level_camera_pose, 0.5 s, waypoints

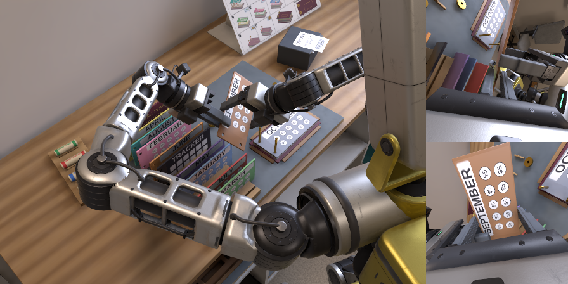R 31 766 719, -63 70 34, 74 67 -2, 85. L -10 755 687, 74 67 -3, 63 -70 -33, 15. Base. Camera 956, -3 77 64, 100 5 0
R508692430437570534574567498085 L497689422574567497563430467015 B500500500

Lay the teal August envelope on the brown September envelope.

R512694433447579532579560484075 L477687425555583494573449455015
